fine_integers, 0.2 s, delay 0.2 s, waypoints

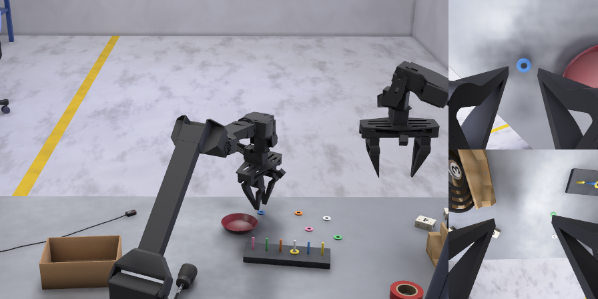R 352 -37 196, 0 -1 -100, 5 100 -1, 66. L 550 215 28, 0 1 -100, -81 58 1, 34. Camera -895 383 782, 92 -5 -39, -6 -100 0
35162,-3657,19630,-836,-31380,219,6600,55009,21492,2777,-14394,27920,156,3382

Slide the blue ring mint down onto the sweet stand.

35151,-3692,19559,-847,-31368,237,6600,55016,21471,1177,-14389,27919,153,3380
